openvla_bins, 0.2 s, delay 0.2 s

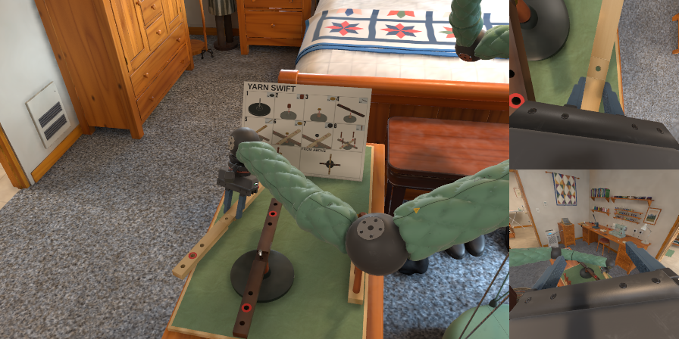R 411 -501 1062, -77 48 -41, -63 -65 43, 110. L -62 123 1261, -16 94 31, -85 -29 44, 31. Camera 964, -6 -78 -62

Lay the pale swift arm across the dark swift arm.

128 128 128 128 128 128 255 135 123 110 130 150 146 35
